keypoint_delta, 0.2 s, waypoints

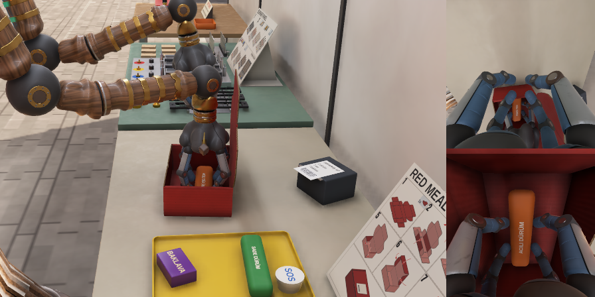R -32 672 1283, 0 100 0, -72 0 70, 71, tips 0 -45 179, 47 1 179, 2 45 178, -46 -1 178. L -47 528 1520, 21 98 0, 68 -15 71, 35, tips 0 27 179, 28 0 179, 0 -28 179, -28 0 179. Base. Camera 705, 1 41 91, 100 -3 0

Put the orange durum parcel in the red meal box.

R500500500506500493494500505t500494500i505499500m499505500r494501500 L500500500t500500500i500500500m500499500r499500500 B500500500
